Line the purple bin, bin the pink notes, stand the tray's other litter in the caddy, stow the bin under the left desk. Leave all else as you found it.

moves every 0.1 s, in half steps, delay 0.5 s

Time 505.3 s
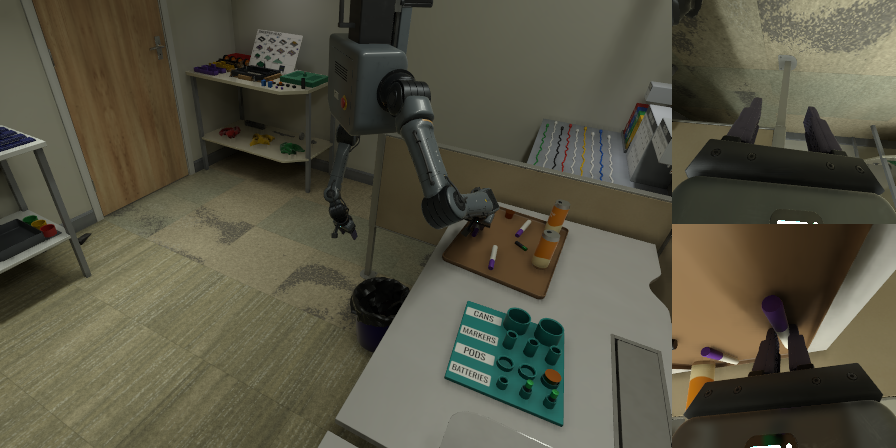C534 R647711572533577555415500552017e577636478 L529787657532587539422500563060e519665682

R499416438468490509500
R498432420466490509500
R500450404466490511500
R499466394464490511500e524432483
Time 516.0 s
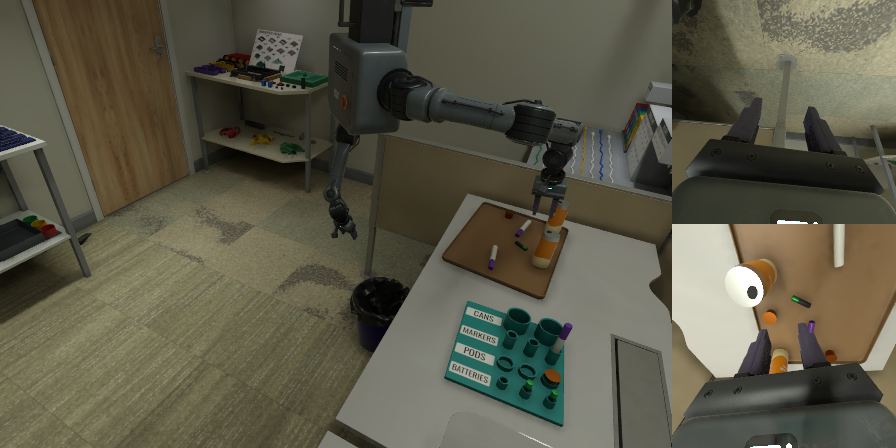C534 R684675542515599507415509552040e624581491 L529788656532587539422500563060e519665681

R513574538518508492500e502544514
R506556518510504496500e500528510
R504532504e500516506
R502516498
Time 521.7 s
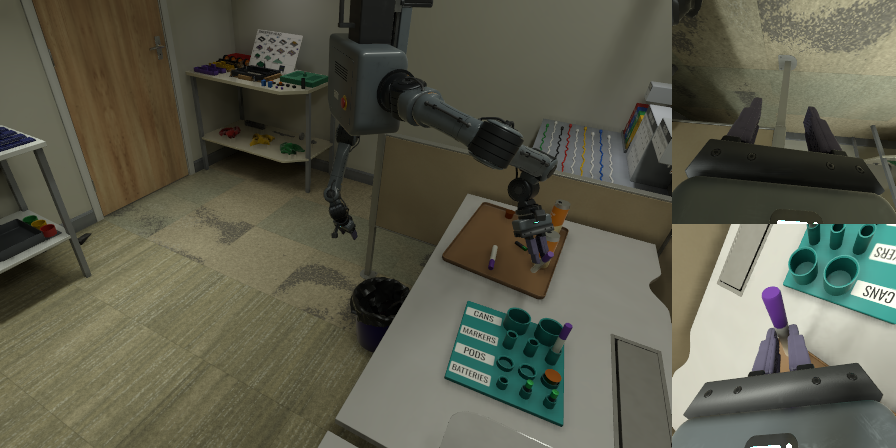C534 R654678470529578444404521480017e590586463 L529787657532587539422500563060e519665682

R468496409474482501500
R470498411474482501500
R472502413472484501500
R480510430478486501500
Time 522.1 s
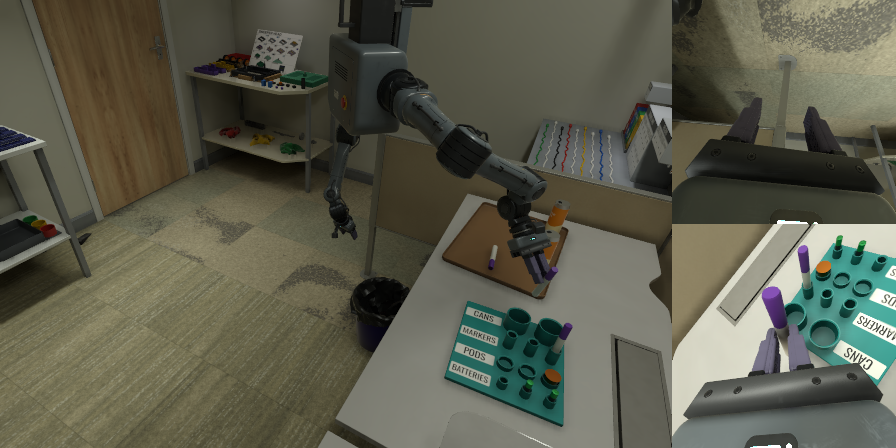C534 R646677448535565432407513464017e569588457 L529788656532587539422500563060e519665681

R489524462488490500500
R496526486
R500516498
R500508500
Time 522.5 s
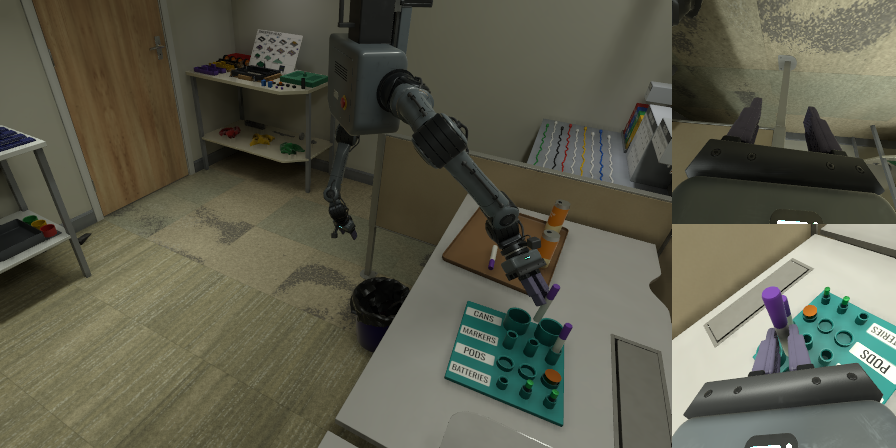C534 R638677428542550425412502452017e560578456 L528787656532587539422500563060e519665681

R500504500500500500500
hold
hold
hold
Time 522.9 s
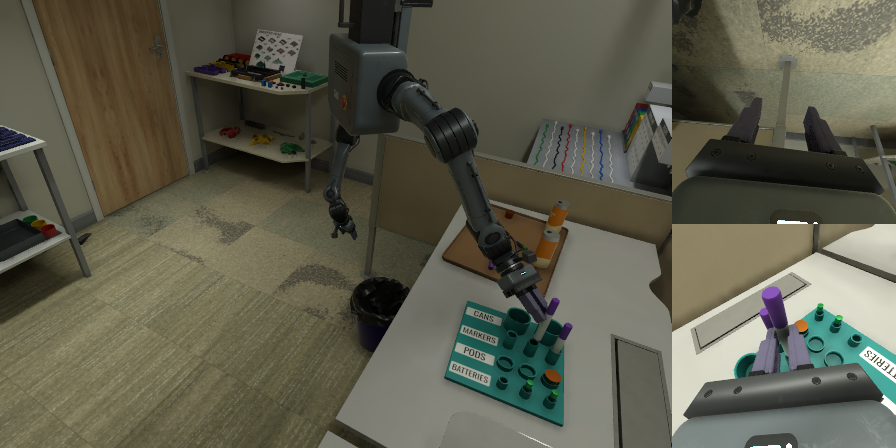C534 R637681422546546424414500448017e565578457 L529787657532587539422500563060e519665681

R498504500
R498510500500500498500
R498516500
R500520500
R500528500
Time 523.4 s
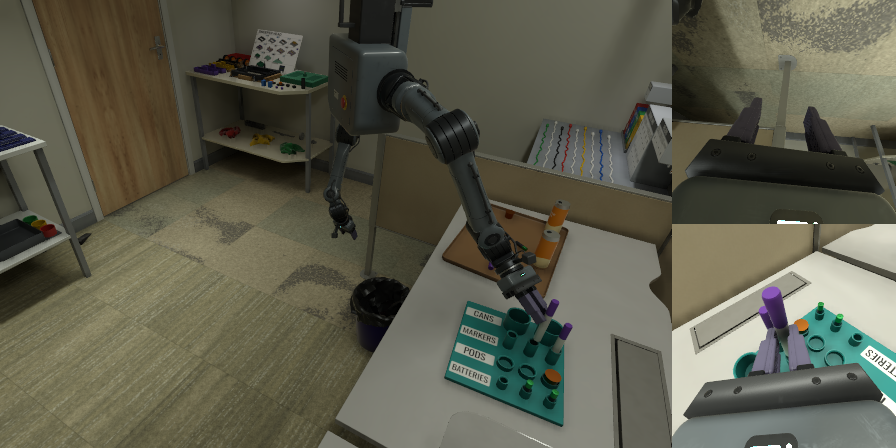C534 R637681422546546424414500448017e566578457 L529787657532587539422500563060e519665681

R500538500
R500542500
R500538502
R500528502
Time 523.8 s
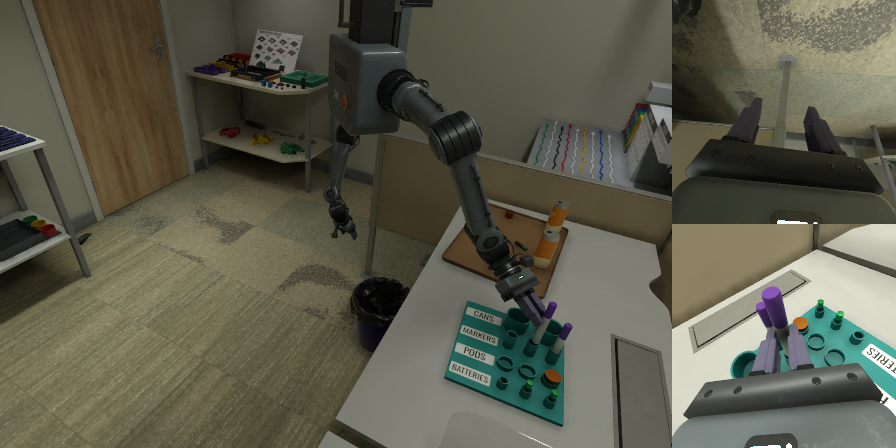C534 R636684422546546424414500448017e568580457 L528787657532587539422500563060e519665681

R502516500
R502506500
hold
hold
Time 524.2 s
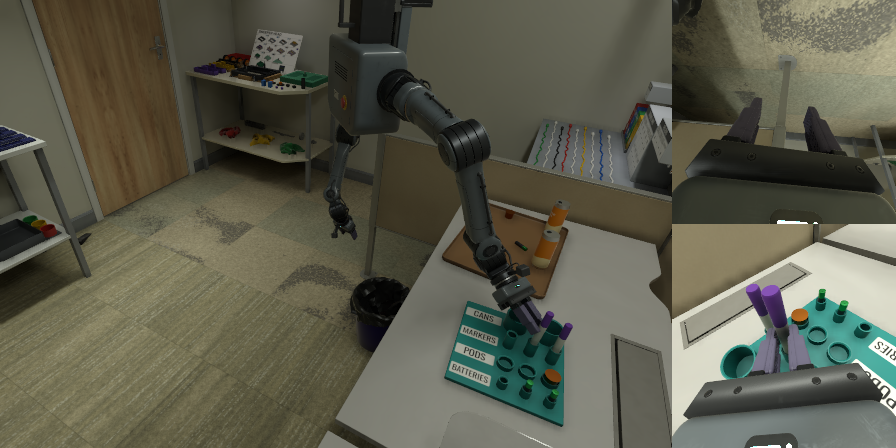C534 R636693422546546424414500448017e575585458 L529787657532587539422500563060e519665681

hold
R502502500500498500511
hold
R502500500
hold
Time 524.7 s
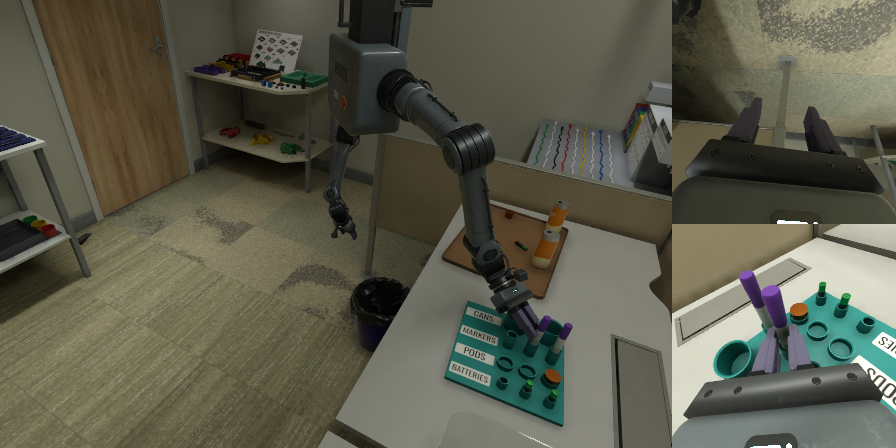C534 R636695422546546424414500449016e577586459 L528788657532587539422500563060e519665681

hold
hold
R498476500
R500432500
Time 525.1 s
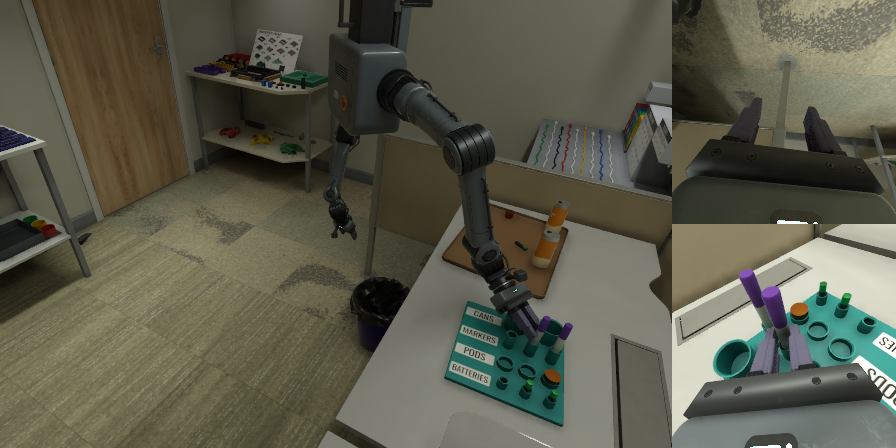C534 R637695422547546424415500448027e577586459 L528787657532587539422500563060e519665681

R502402502500500500540
R506394508502498502540
R517404528504494502540
R529418549504490504540
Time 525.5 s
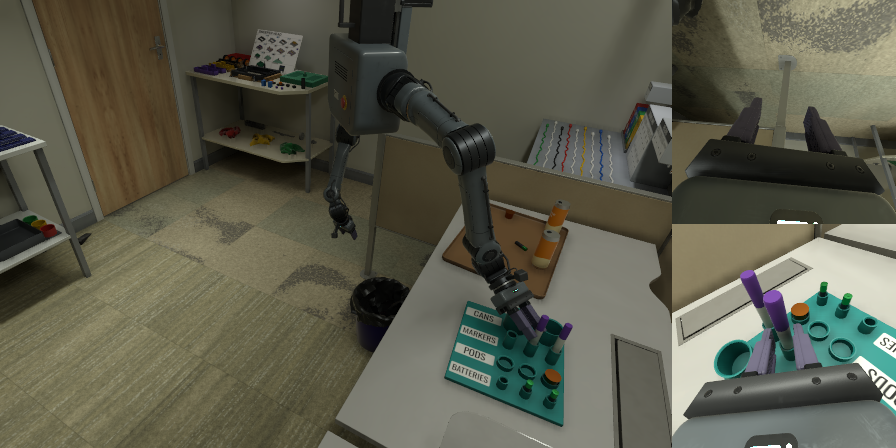C534 R636694422546546424415500448027e577586459 L529787657532587539422500563060e519665681

R540440567504486506536
R548462581506484506500
R552480591506484506500
R554488597506486506500e528536497
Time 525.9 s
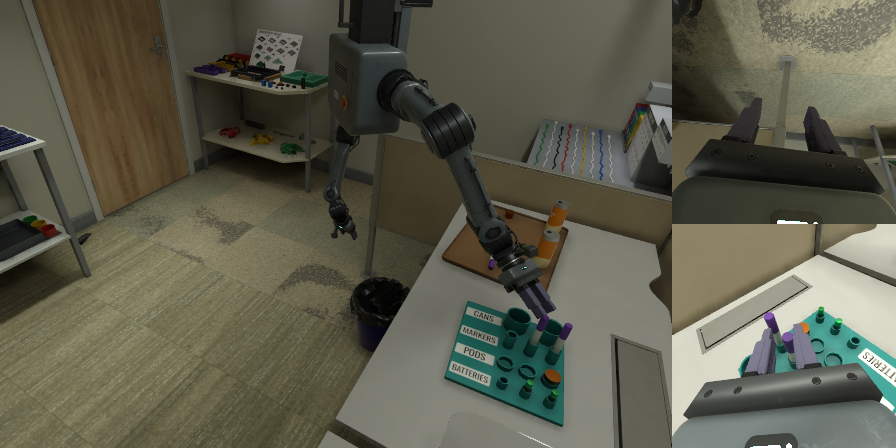C534 R638671425547547426416500446037e559573457 L528788656532587539422500563060e519665681

R554494595506486506500e542540495
R552498595506486506500e556538501
R552500595506486506500
R552500595506486508500
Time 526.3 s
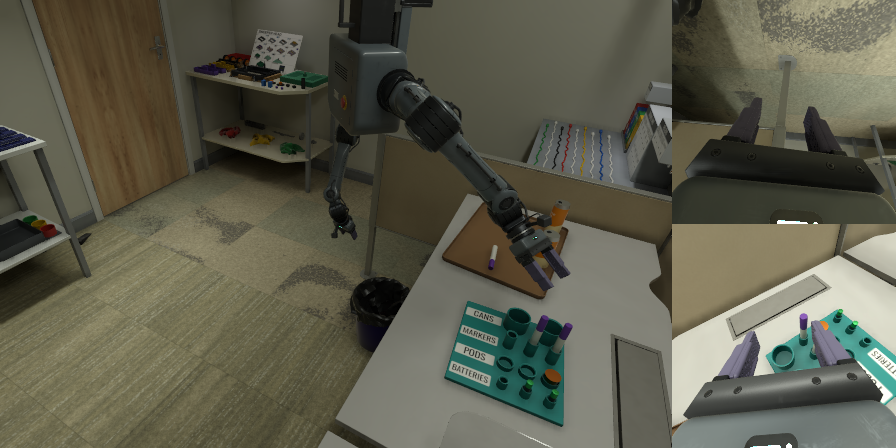C534 R648662442553553434422498437073e556573457 L528788656532587539422500563060e519665681

R552502595506486508500
R552502595506486506500
R552504595506486506500
R552504595504486508500
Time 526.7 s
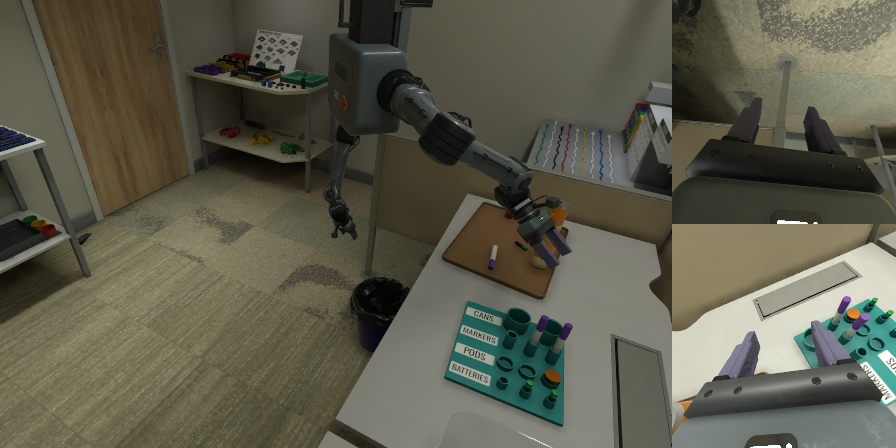C534 R660661463557558442430499429073e567581457 L528788656532587539422500563060e519666682

R552504595504486508500
R552502597506486506500
R550506595506486506500e573506548
R550512595506486506500e569506550
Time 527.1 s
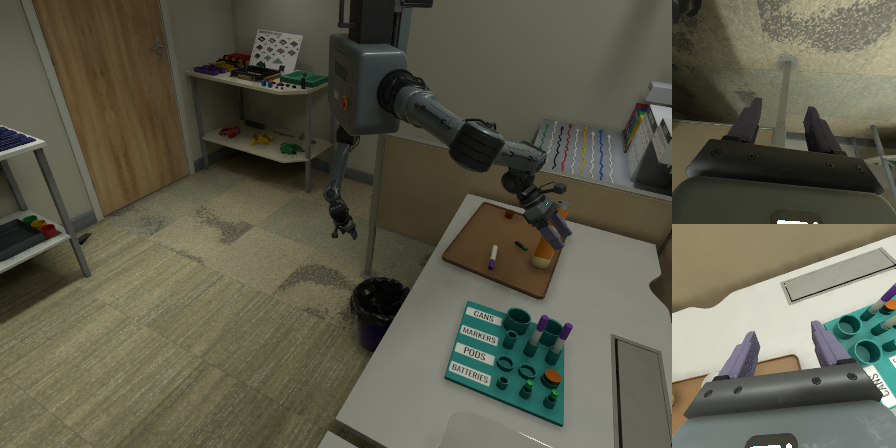C534 R671661484560563452438499421073e587586462 L529787657532587539422500563060e519665682

R542518577506488506500e551506545
R523526547
R508524520
R500518504500498500500
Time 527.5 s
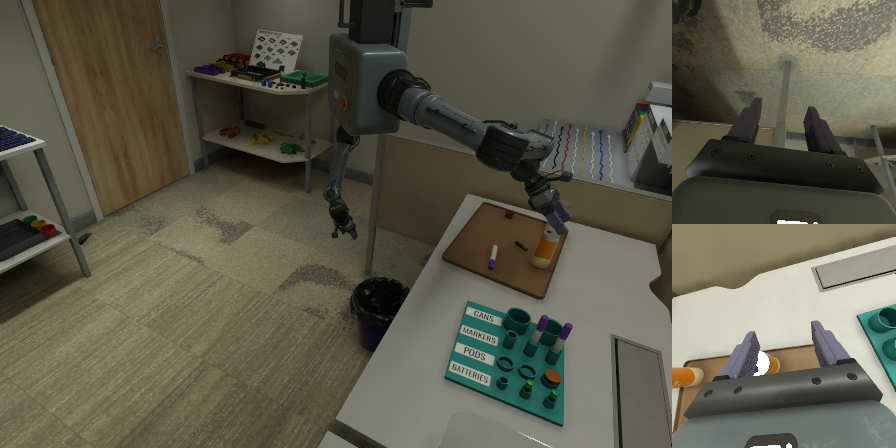C534 R683663505562568461447499415073e605589472 L529787657532587539422500563060e519665682

R500508498
hold
R500500500
hold
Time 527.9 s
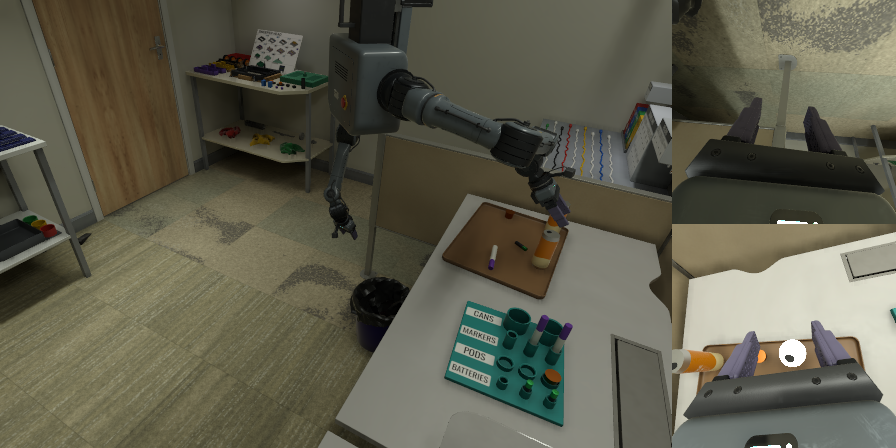C534 R689667517562571466452500413073e613590479 L529787657532587539422500563060e519665681

hold
hold
R496522498
R492544498
R488552498
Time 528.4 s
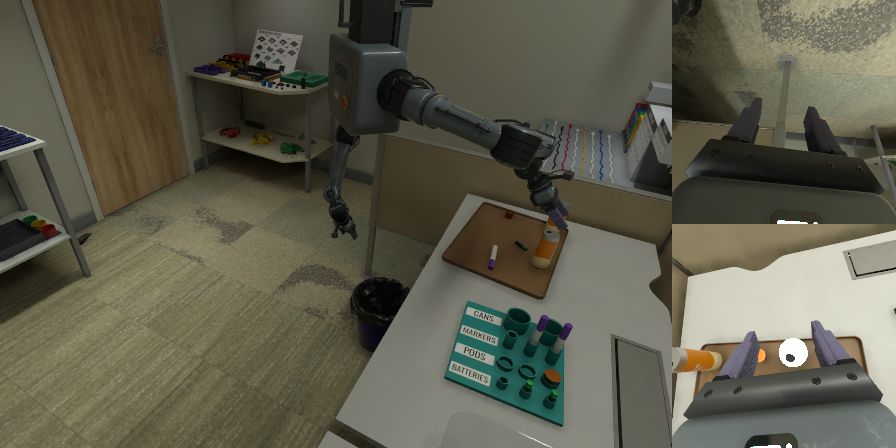C534 R689668517562571466452500412073e613591479 L529787657532587539422500563060e519665681

R488548498
R494542498
R498536500
R500534500
R500532500
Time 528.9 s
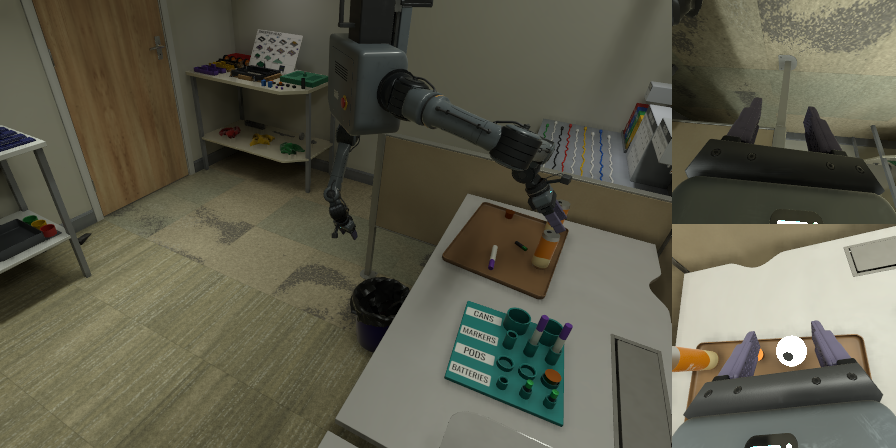C534 R688674517562571466452500412073e613593479 L529787657532587539422500563060e519665681

R500526500
R500518500
R500508500500502500500
hold
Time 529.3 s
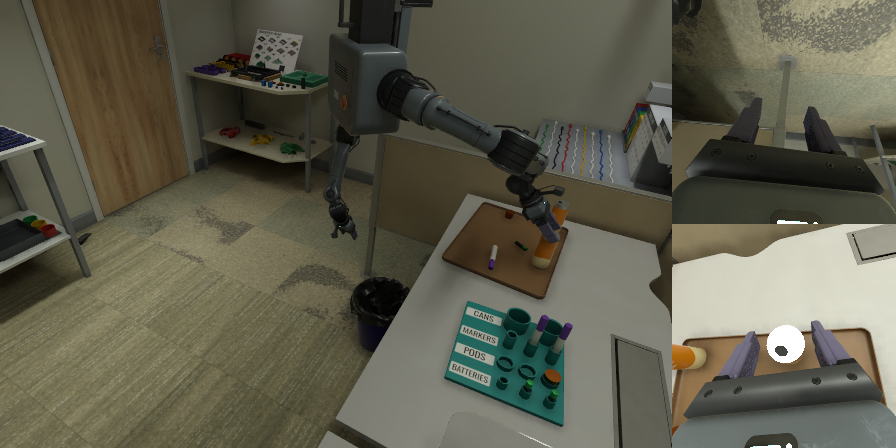C534 R687683516562571466452500412073e613596479 L529787657532587539422500563060e519665681

R500500500
R498500500500500500497
hold
R500500500
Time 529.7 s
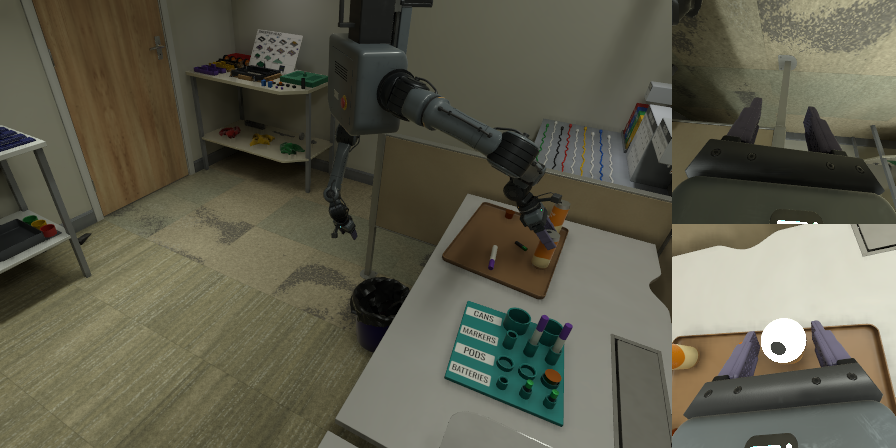C534 R687688516562571466452500412073e614597480 L529787657532587539422500563060e519665681

hold
R500500500500500500497
R500500500
R500500500500500500497
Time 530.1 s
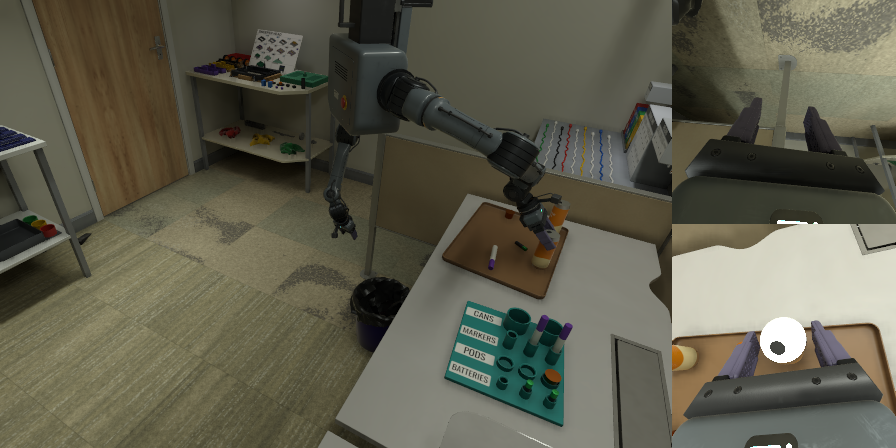C534 R687688516562571466452500413073e614597481 L529787657532587539422500563060e519665681

hold
R500500500500500500497
hold
R500500500500500500497
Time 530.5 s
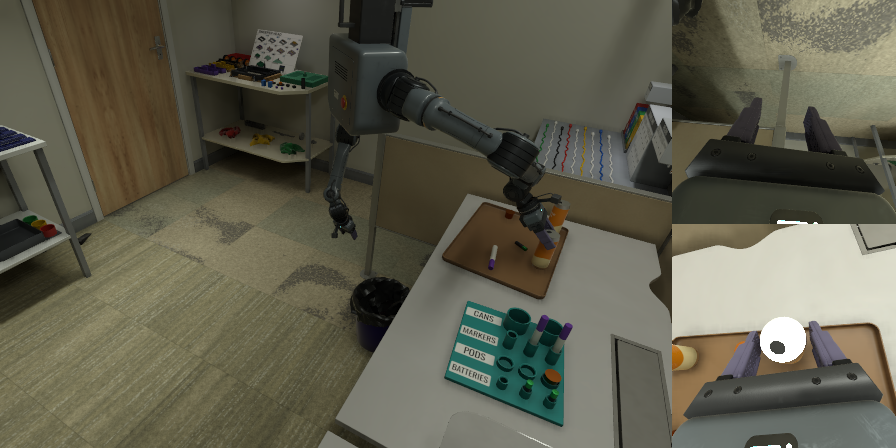C534 R687688516562571466452500413067e614597481 L529787657532587539422500563060e519665681

hold
R500500500500500500497
hold
R500500500500500500497
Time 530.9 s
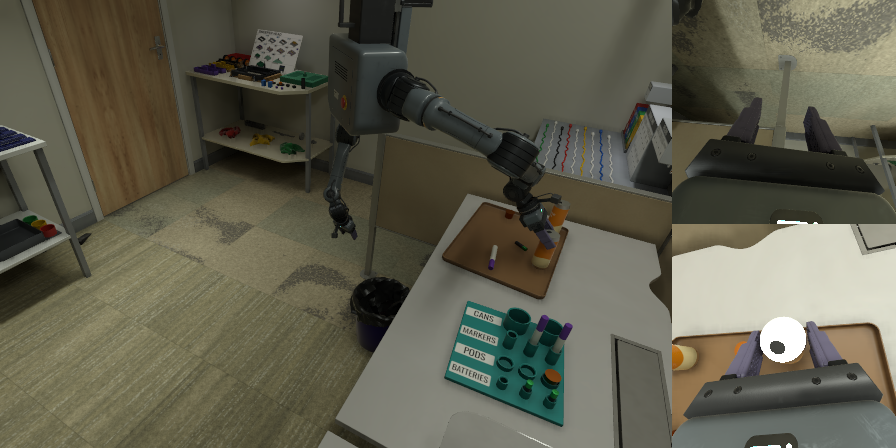C534 R687688516562571466452500413061e614597481 L529787657532587539422500563060e519665681

hold
R500500500500500500497
hold
R500500500500500500497
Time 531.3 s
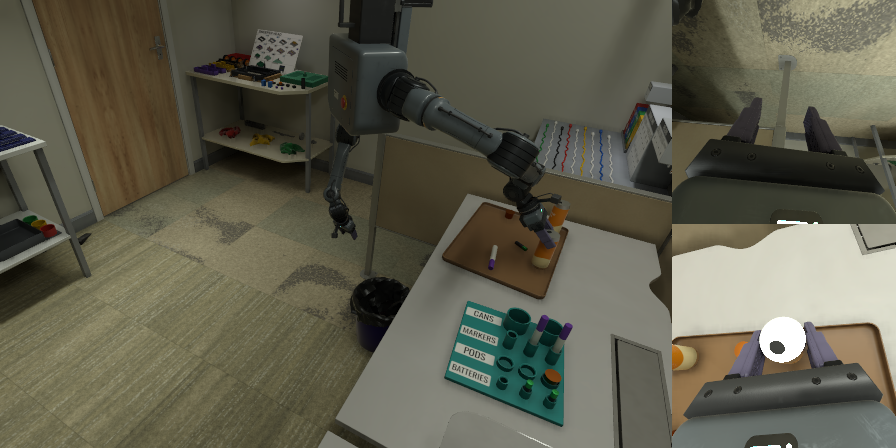C534 R687688516562571466452500413055e614597481 L529787657532587539422500563060e519665681

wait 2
R496456488
R491414472
R485410446
R476430425
R468454411
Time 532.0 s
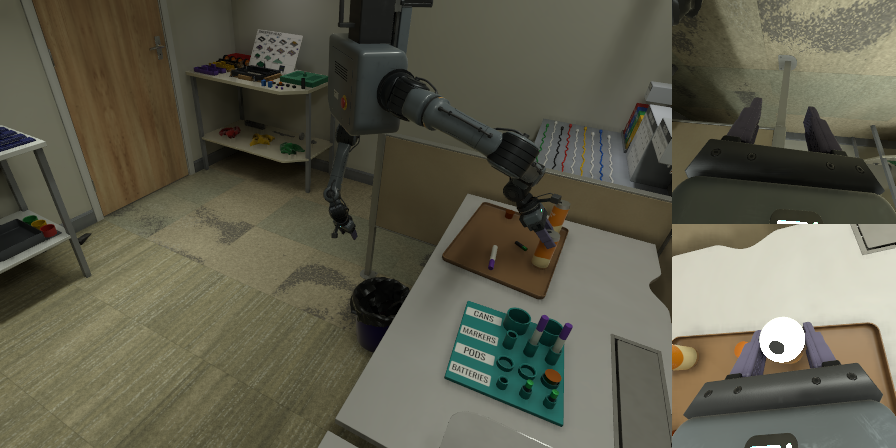C534 R687688516562571466452500413053e614597481 L529787657532587539422500563060e519665681

R464474403
R464484397
R465490395
R464496397500498500500e397482472
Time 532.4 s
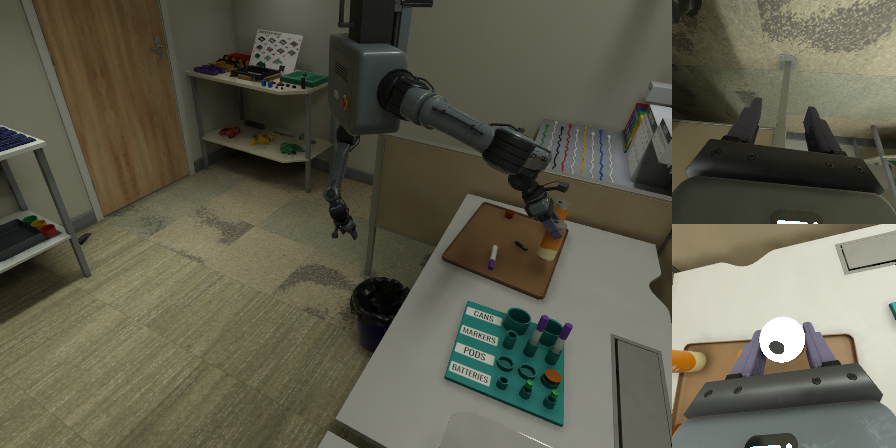C534 R683671506562571466452500413053e602590470 L529788657532587539422500563060e519665681

R464500397
R464500397
R463502395
R466502397
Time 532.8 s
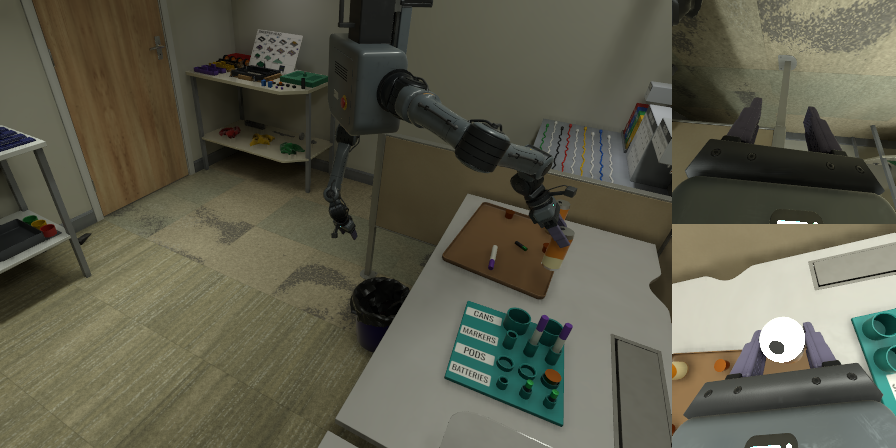C534 R675667484562571466451500413053e580584460 L529787657532587539422500563060e519665682

R464504397e444490497
R464508397
R466512403
R474520433
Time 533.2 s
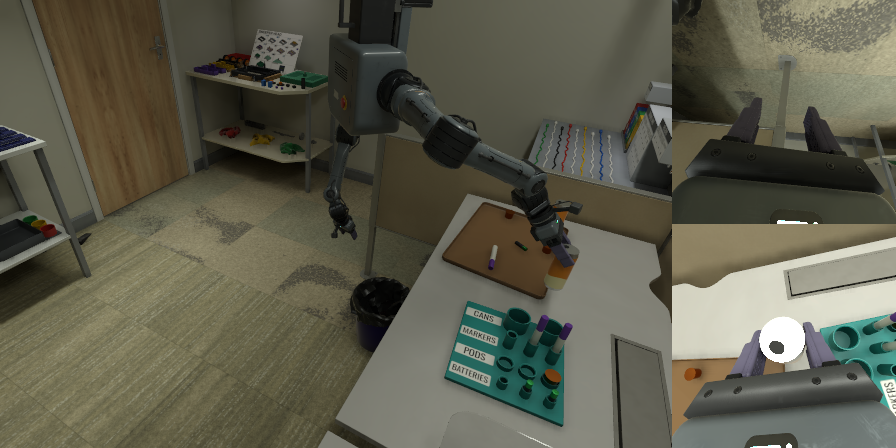C534 R667667461562571466452500412053e562580456 L528787657532587539422500563060e519665682

R487526464
R498522490
R500512500
R500504500
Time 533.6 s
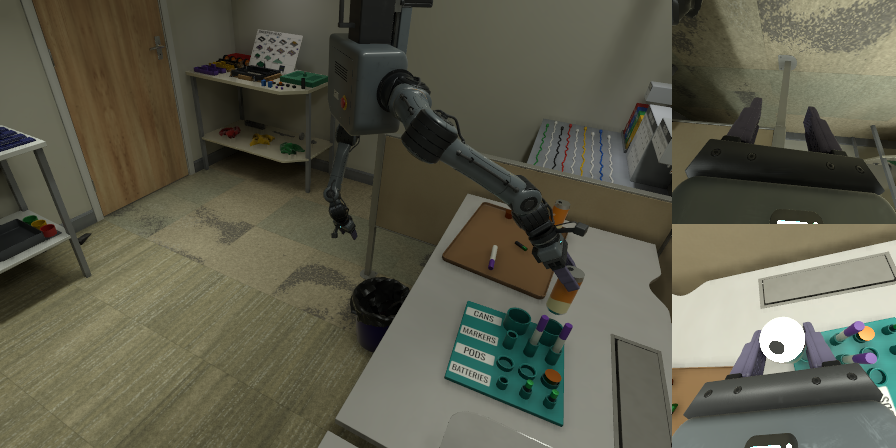C534 R659669439562571466452500412053e552578456 L528787657532587539422500563060e519665682

hold
hold
hold
R498502502
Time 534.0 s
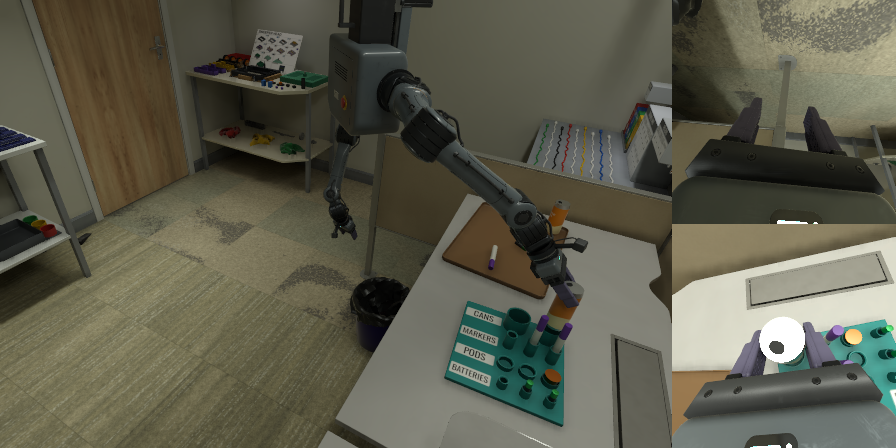C534 R657673434562571466452500412053e553578456 L529787657532587539422500563060e519665682

R494506502
R494512500500502500500
R498520500
R502530500
R502536500
R500540500e520514500
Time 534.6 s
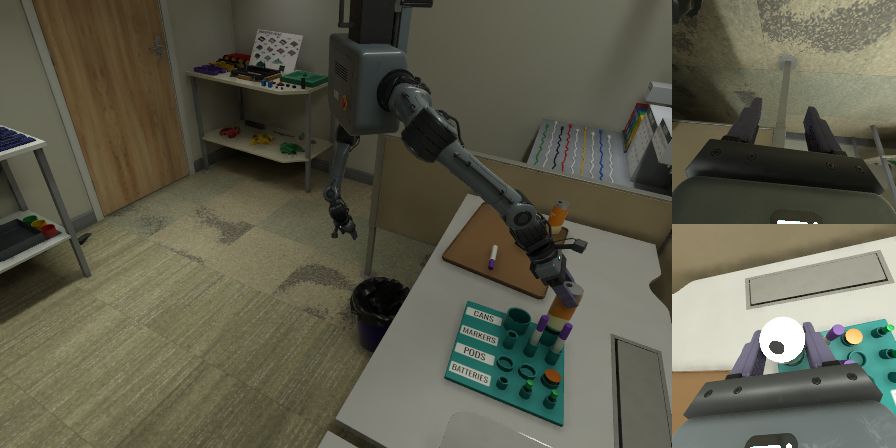C534 R657674434562571466452500412053e553578456 L529787657532587539422500563060e519665682

R498538502
R500528502
R500516500
R500506500
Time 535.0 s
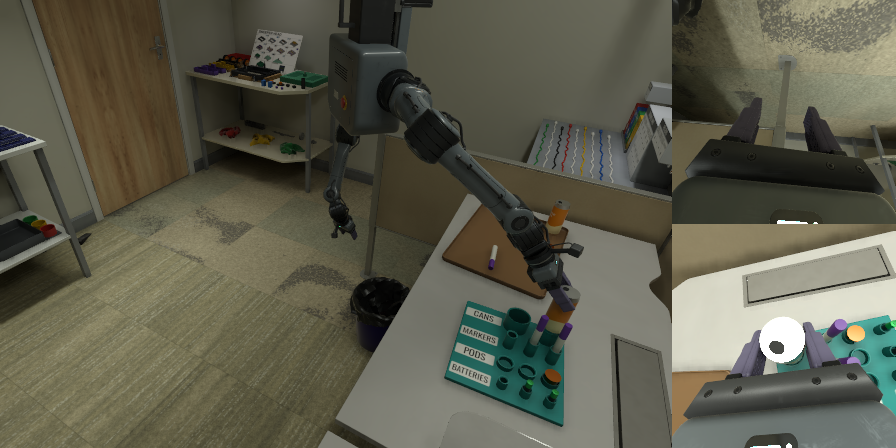C534 R657679434562571466451500413053e557579456 L529787657532587539422500563060e519665682

hold
R500500500
hold
R500500500500500500512
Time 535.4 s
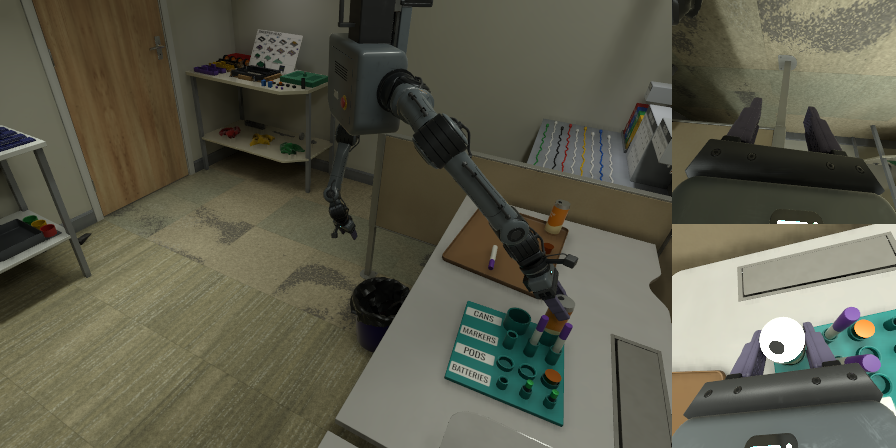C534 R657686434562571466451500413053e561581456 L528787657532587539422500563060e519665681

hold
hold
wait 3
R500492500
R500454502502500500500
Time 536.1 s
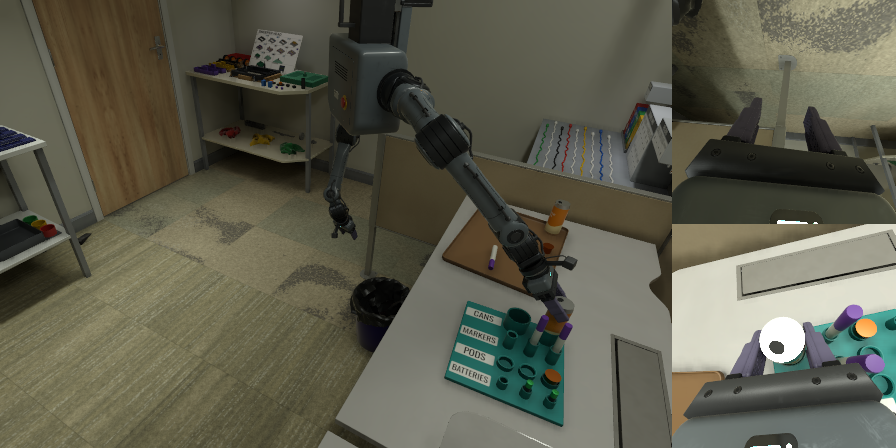C534 R657686434562571466451500413053e561581456 L529787657532587539422500563060e519665681

R502416508504502504497
R507404526510504510500e456482501
R511412548516506518500e482496500
R516436574521510524500
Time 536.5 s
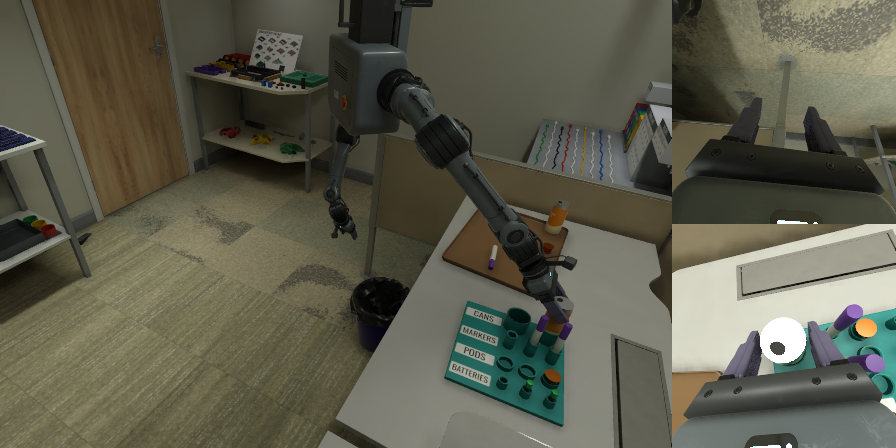C534 R657686434562571466451500413065e560581456 L529787657532587539422500563060e519665681

R520460594525512525497
R522478603525512525500
R523488607525512525497
R523496611525512525500
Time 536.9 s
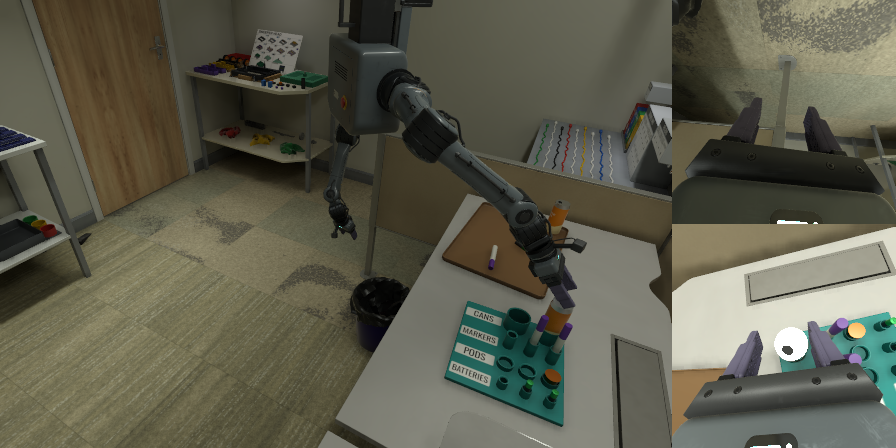C534 R657669438558575469450503414065e552578456 L528788656532587539422500563060e519665681

R525500611523512525497
R525502611523510523500
R525502611523510523497
R523502609523510523500
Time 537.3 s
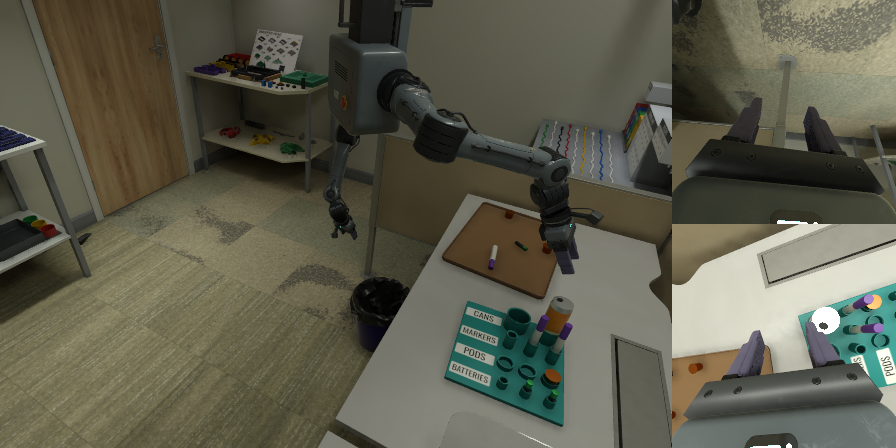C534 R662661458541589479442508419056e566580457 L529787657532587539422500563060e519665681

R525502609523510523497
R525504609525512523500e585512546
R523508609525512525497e581502552
R523516607525510525500e575494556
